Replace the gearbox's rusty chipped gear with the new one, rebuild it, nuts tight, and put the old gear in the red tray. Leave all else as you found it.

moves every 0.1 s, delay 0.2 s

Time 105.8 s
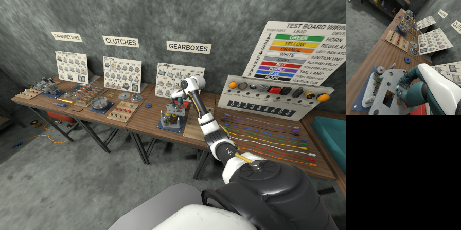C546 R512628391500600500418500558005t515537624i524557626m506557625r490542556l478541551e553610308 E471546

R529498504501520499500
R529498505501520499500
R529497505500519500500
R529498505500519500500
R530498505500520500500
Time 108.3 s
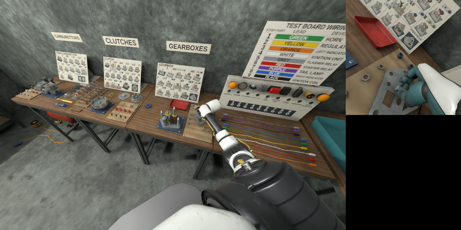C546 R559663401500600500502500600008t515534624i524557626m507557625r490542556l478542551e568615296 E471546

R499486498t500492499i500512499m500511499r500499502l500499501
R500476499t500478500i499523499m500522500r500498506l501497503
R500468499t500479500i499521499m500521500r500499505l500498504
R500461499t500486500m500513500l501498506
R499454498t500495500r500500502
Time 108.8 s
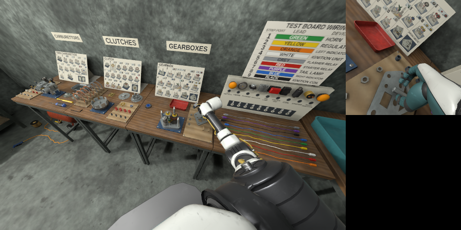C546 R559654400500600500502500600051t515514624i523580625m507580625r490540561l478540554e572613296 E471546

R495448498500501501500i500501500r500500502l501500504
R481452495500504501500r500500502
R466463492500507500500r500500502l500500502
R453480489500510500500r500500502
R447492488499512500500r500500502
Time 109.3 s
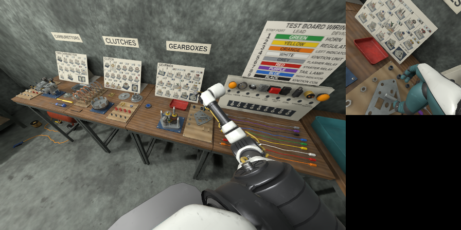C546 R549632398499600501509499600056t515511624i523582625m507581625r490541564l478539559e571610300 E471546

R444498487499513500500r500500502
R444499488500513499500
R444500487500512499500
R445500487500512500500
R449500487500511500500
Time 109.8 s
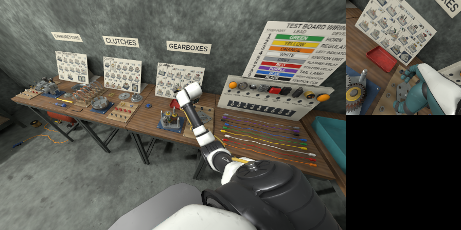C546 R524632393500600500529500596056t515511624i523582625m507581625r490540566l478539560e538619300 E471546

R455502489500510500500
R469510492500507500500
R482519495500504500500
R493524497
R498524498
